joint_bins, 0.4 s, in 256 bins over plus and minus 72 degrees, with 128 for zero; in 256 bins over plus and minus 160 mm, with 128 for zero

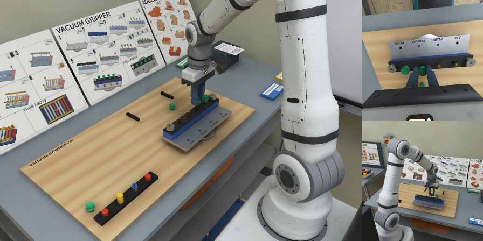R joints 21 15 118 0 47 -21, 469 -161 112, 0 0 -100, 0 100 0, 20. Torso joints 435. Base. Camera -35 549 680, 50 -62 -60, -78 -63 1

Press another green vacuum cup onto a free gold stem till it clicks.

128 129 129 128 126 128 0 128 128 128 128
